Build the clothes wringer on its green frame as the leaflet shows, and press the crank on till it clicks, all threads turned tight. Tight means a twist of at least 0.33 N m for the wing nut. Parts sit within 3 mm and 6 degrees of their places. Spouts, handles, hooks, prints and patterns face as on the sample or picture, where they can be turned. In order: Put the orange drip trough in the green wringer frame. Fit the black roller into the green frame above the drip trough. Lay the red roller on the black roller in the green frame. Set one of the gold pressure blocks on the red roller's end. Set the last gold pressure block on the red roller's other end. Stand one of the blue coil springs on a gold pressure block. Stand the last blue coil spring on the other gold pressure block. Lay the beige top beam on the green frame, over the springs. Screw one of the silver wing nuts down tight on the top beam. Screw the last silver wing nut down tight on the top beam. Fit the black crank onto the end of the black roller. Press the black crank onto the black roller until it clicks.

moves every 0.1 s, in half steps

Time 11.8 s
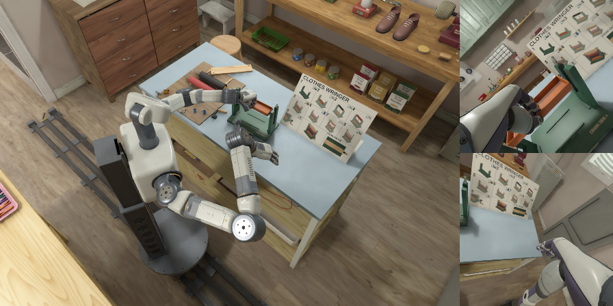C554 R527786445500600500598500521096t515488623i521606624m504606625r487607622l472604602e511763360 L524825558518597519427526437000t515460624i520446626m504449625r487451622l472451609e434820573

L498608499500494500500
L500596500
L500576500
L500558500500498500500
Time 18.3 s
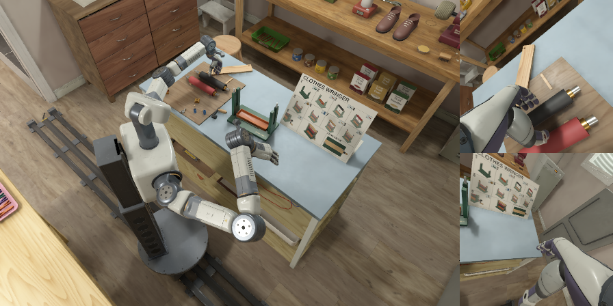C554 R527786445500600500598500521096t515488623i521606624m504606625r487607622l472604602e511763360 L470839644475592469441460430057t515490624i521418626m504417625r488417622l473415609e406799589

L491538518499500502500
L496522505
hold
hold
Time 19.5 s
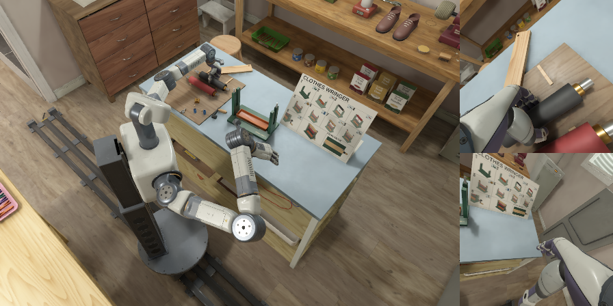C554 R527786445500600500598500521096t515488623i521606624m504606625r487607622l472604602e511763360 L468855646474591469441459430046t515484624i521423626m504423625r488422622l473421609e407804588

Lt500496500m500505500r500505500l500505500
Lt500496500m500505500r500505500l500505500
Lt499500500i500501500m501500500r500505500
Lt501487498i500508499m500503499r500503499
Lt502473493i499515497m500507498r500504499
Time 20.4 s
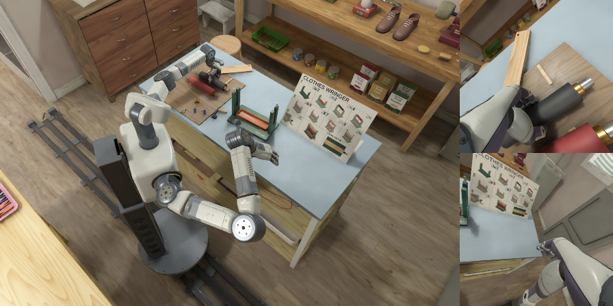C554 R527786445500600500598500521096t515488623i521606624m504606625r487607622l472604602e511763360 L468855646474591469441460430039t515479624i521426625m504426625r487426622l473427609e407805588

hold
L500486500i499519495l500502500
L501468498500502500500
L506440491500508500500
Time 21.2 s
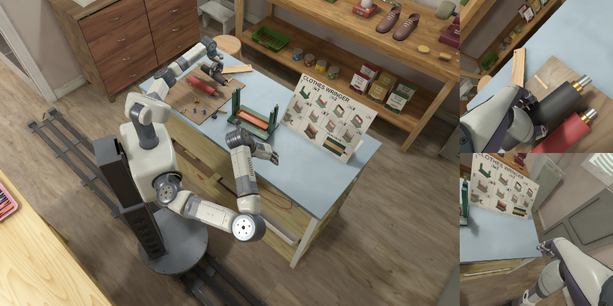C554 R527786445500600500598500521096t515488623i521606624m504606625r487607622l472604602e511763360 L471838641468591475429459443038t517480624i521426625m504426625r487427622l473430609e408800589

L533432453500556500500
L532432452500556500500
L532434452500556500500t500465488
L533434453500556500500
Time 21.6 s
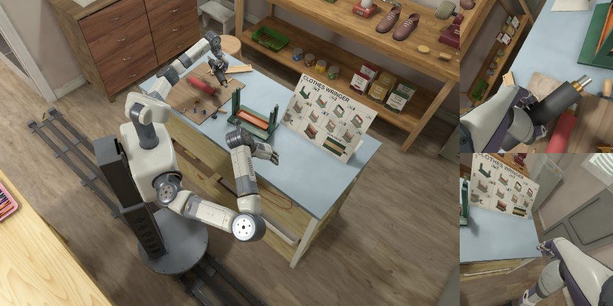C554 R527786445500600500598500521096t515488623i521606624m504606625r487607622l472604602e511763360 L477825633461591488413459473038t517480624i521426625m504426625r488427622l473431609e412796589

L534434451500556500500
L532434452500554500500
L532434452500556500500
L532434452500556500500t499465488
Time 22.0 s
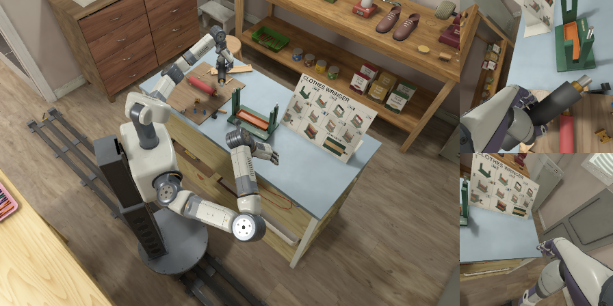C554 R527786445500600500598500521096t515488623i521606624m504606625r487607622l472604602e511763360 L484813624460591504409460506038t517480624i521426625m504426625r488427622l472431609e419792587

L530434451499556502500e543464489
L530436451499554502500e535460488
Re500500500 L530436451500554500500e532452489
L530440451498554499500e528448488
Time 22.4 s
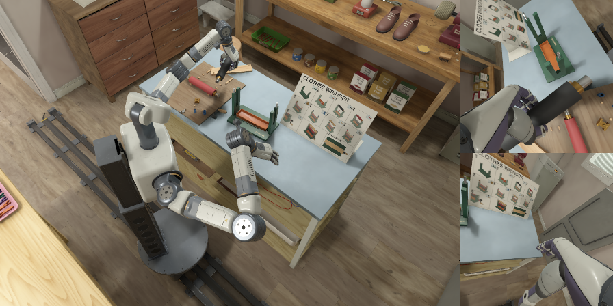C554 R527786445500600500598500521096t515488623i521606624m504606625r487607622l472604602e511763360 L490801616463591518418459539038t516480624i521426625m504426625r488427622l472431609e427785585

L532444450500556500500e529444486
L532454450500554500500e527450485
L534462447500554500500e526454484
L534474445500554500500e526462484
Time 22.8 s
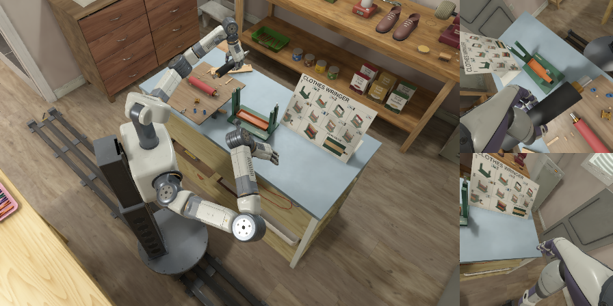C554 R527786445500600500598500521096t515488623i521606624m504606625r487607622l472604602e511763360 L496792607472591530438459566038t516480624i520426625m504426625r488427622l472431609e432775583

L535480443500556500500e522464483
L536488441500556500500t498465488i500519495e522468483
L539492440498554499500e527470480
L539500438498554499500e527474480
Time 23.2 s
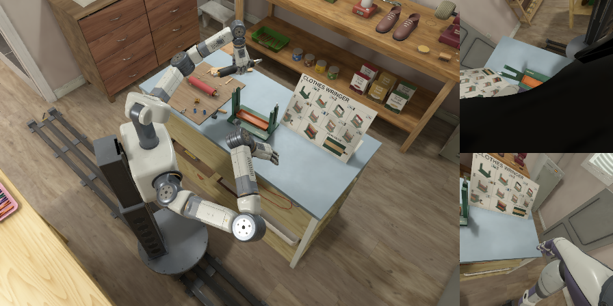C554 R527786445500600500598500521096t515488623i521606624m504606625r487607622l472604602e511763360 L504790596485591538467459585038t515480624i521426625m504426625r488427622l472430609e437769579

L539506438500554500500e530480479
L540512436500556500500e530484477
L542516437500556500500e535490475
L543520435500556500500e538496474
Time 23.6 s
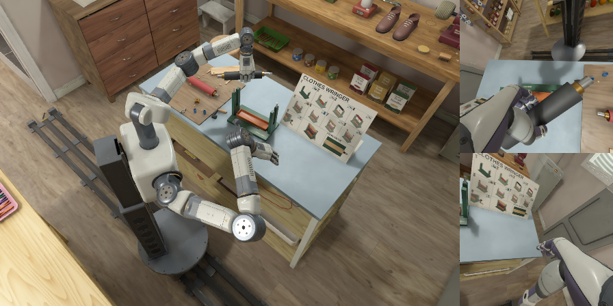C554 R527786445500600500598500521096t515488623i521606624m504606625r487607622l472604602e511764360 L513792584500591541500459591038t515480624i521426625m504426625r488427622l472430609e442765575

L543522435500554500500e541502473
L542524437500554500500e537496471
L541526439500554500500e533492470
L537526444500550500500
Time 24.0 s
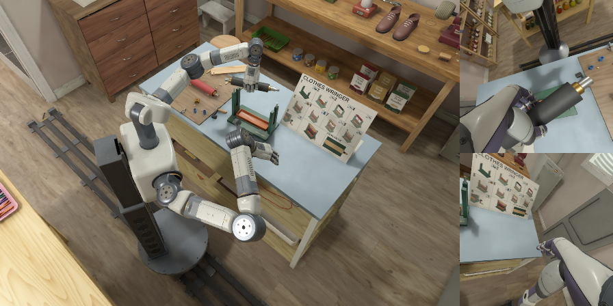C554 R527786445500600500598500521096t515488623i521606624m504606625r487607622l472604602e511763360 L522797572515591538533459585038t515480624i521426625m504426625r488426622l472430609e450765570

L532528450500544500500
L525528465498532499500
L516526476498520499500
L506516490
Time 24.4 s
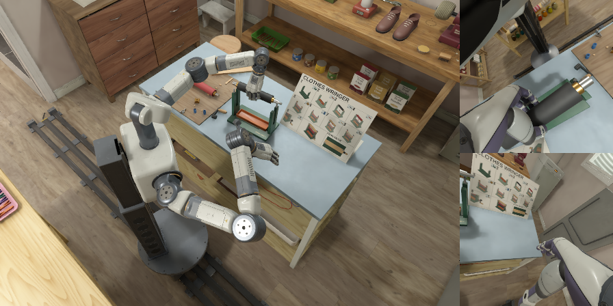C554 R527786445500600500598500521096t515488623i521606624m504606625r487607622l472604602e511763360 L527803564523591533552459575038t515480624i521426625m504426625r488426622l472430609e454767566

L500506496500504500500
hold
hold
hold
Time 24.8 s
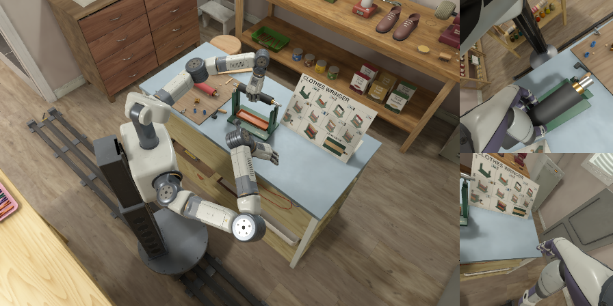C554 R527786445500600500598500521096t515488623i521606624m504606625r487607622l472604602e511763360 L527804564524591533553459574038t515480624i521426625m504426625r488426622l472430609e455768566

L500510500
L499524497499502497500
L499534497
L498536499
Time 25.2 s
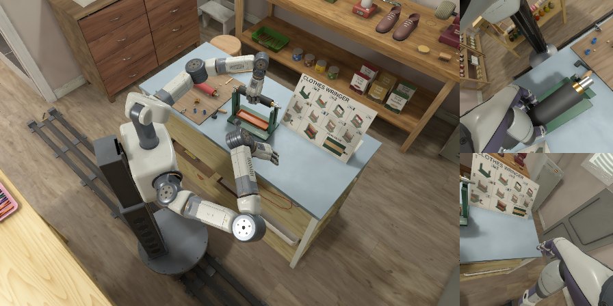C554 R527786445500600500598500521096t515488623i521606624m504606625r487607622l472604602e511763360 L527809564525591532553459574038t515480624i521426625m504426625r488426622l472430609e454770567

L498536499500502500500
L499534497
L499538497
L498546499
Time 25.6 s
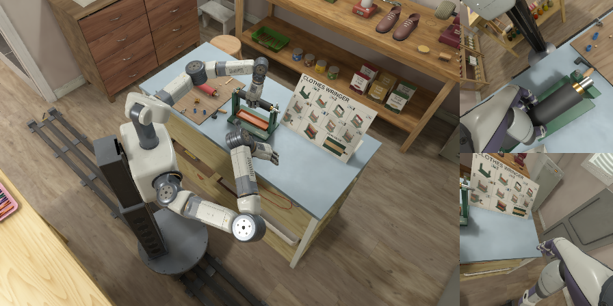C554 R527786445500600500598500521096t515488623i521606624m504606625r487607622l472604602e511763360 L527817563525591532554459574038t515480624i521426625m504426625r488426622l472430609e453774569

L499562502e497524507
L500574500e497530507
L500578500e495534507
L500578500e496532505
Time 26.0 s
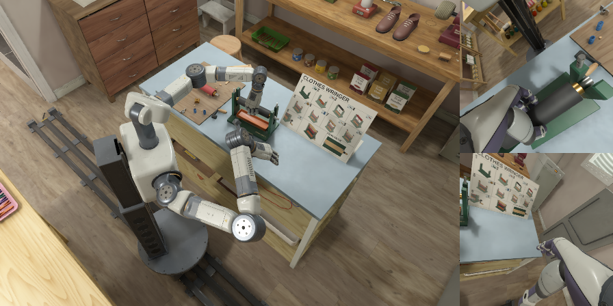C554 R527786445500600500598500521096t515488623i521606624m504606625r487607622l472604602e511763360 L527831563525591532554459574038t515480624i521426625m504426625r488426622l472430609e452780570

L500560500
L500542500
L500526500
L500520500t501465488m500512497l501501500
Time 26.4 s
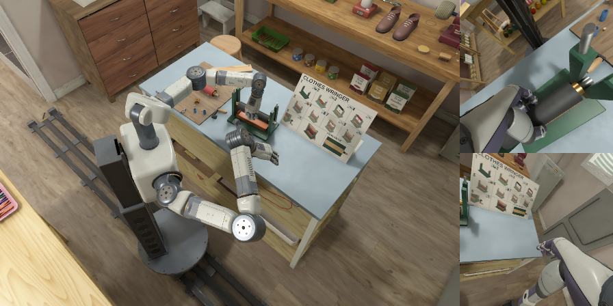C554 R527786445500600500598500521096t515488623i521606624m504606625r487607622l472604602e511764360 L527839563525591532554459574038t515480624i521426625m504426625r488426622l472430609e452784571

L500512500
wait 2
Lt500473492i500514497m500509497r500505499
L500498500t500490498i500505499m500503499r500502500
Lt500501500i500499500m500499500r500499500l500499500
Lt500503500i500497500m500497500r500497500l500496500
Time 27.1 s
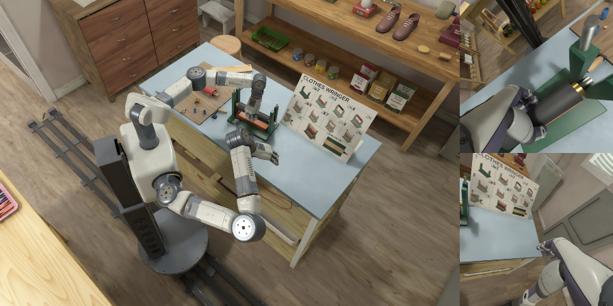C554 R527786445500600500598500521096t515488623i521606624m504606625r487607622l472604602e511764360 L527840563525591532554459574041t515481624i521426625m504425625r488426622l473430609e452785571

Lt500504500i500495500m500495500r500495500l500494500
L500496500t500510500i500490500m500490500r500491499l500487500
L500484500t500507500i500493500m500494500r500493499
L499466502500498500500t500504500i500498500r500496499
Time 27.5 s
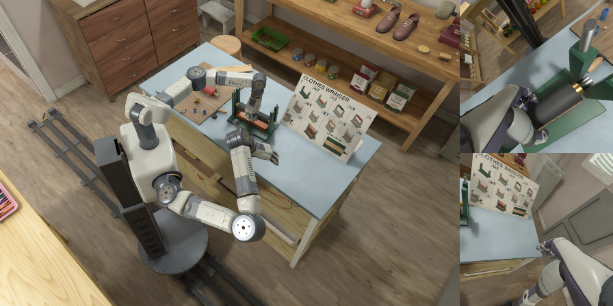C554 R527786445500600500598500521096t515488623i521606624m504606625r487607622l472604602e511764360 L527839563525591532554459574058t515489624i521417625m504417626r488417622l473418609e452784571

L493438508497486501500t500499500m500501500
L483416517496470500500t500499500i500501500l500498500
L472398528493450502500l500499500
L462392537491436501500e459454527
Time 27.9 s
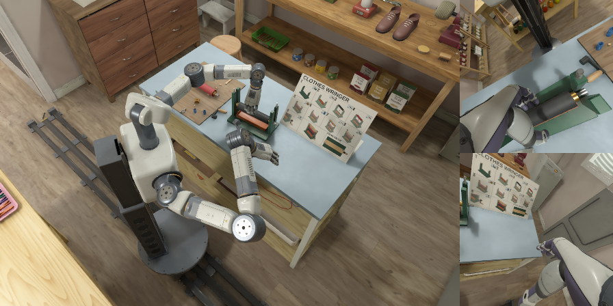C554 R527786445500600500598500521096t515488623i521606624m504606625r487607622l472604602e511764360 L524824566519592534540461583056t515489624i521418625m504418626r487417621l473415609e449779573

L458394542489428500500e454454529
L457400543489426500500e450458528
L457412545489424500500e444470528
L453424548489424500500e443478529
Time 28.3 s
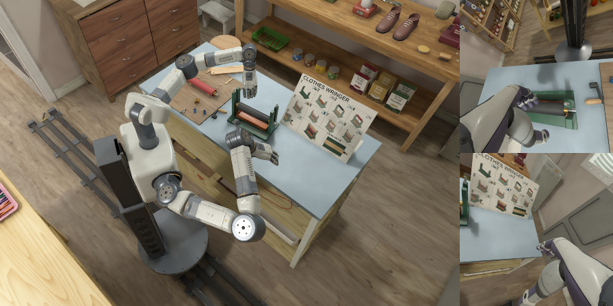C554 R527786445500600500598500521096t515488623i521606624m504606625r487607622l472604602e511764360 L515805574502595532496468595056t515489624i521418625m504418626r487417621l473415609e440771578

L449444553489424500500e434486532
L445462558490424498500e422494534
L439486562491422496500e408506537
L437504563491424494500e400516536
